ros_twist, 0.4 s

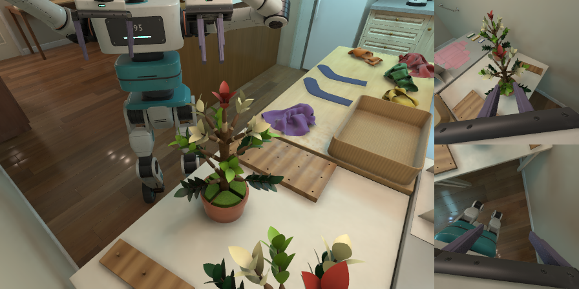R 285 -75 429, -9 -17 -98, 36 -92 12, 128. L 457 255 457, 68 -1 -74, 0 -100 1, 37. Base. Camera 1103 203 694, -76 7 -65, 11 99 -2

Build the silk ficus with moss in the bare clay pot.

right_twist: {linear: {x: 0.000, y: 0.000, z: 0.000}, angular: {x: 0.00, y: 0.00, z: 0.00}}
right_gripper: {position: 0.128}
left_twist: {linear: {x: -0.139, y: -0.026, z: -0.033}, angular: {x: 0.03, y: 0.43, z: 0.00}}
left_gripper: {position: 0.070}
cmd_vel: {linear: {x: 0.000, y: 0.000}, angular: {z: 0.000}}
